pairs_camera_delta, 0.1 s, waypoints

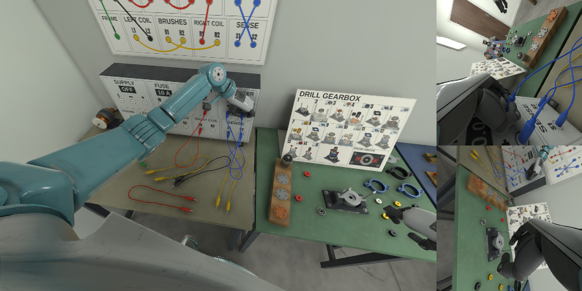R 468 209 418, 35 44 83, -47 -68 56, 11, tips 18 28 106, 17 66 108, 6 43 74. L 97 -121 667, 11 29 95, -96 -23 18, 0, tips 23 -37 106, 19 -57 108, 6 -45 63. Base. Head 21 51. Camera 619, 0 -64 -77

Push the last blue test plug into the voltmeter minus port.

R: position x=+0 y=+0 z=+1 rotation rx=+0.0 ry=-0.6 rz=-0.6 grip=-1 thumb thumb_x=+0 thumb_y=+0 thumb_z=+0 index index_x=+0 index_y=+0 index_z=-1 middle middle_x=+0 middle_y=+0 middle_z=+0 | L: position x=+1 y=-8 z=+5 rotation rx=+0.3 ry=-0.3 rz=-0.4 thumb thumb_x=-1 thumb_y=+0 thumb_z=-1 index index_x=+0 index_y=+1 index_z=-1 middle middle_x=+0 middle_y=+0 middle_z=+1 | base forward=+0 left=+0 turn_left=+0.0
